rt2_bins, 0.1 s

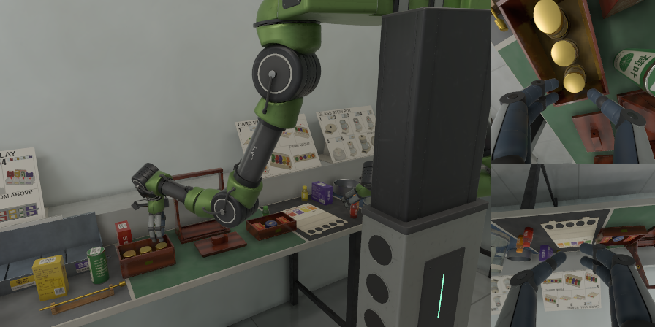R 328 -200 166, 70 4 -71, -6 100 0, 20, tips 0 -19 146, 12 18 147, -12 18 147. L 548 466 104, -10 3 -99, 90 -42 -10, 43, tips 0 30 145, 12 -30 146, -12 -29 146. Base. Camera -577 626 664, 88 -39 -27, -42 -91 -4

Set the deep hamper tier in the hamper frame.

0 128 128 128 128 128 128 214 128 128 128 128 128 128 128 128 128 127 129 131 126 123 132 175 128 125 128 128 131 128 128 131 128 128 128 128
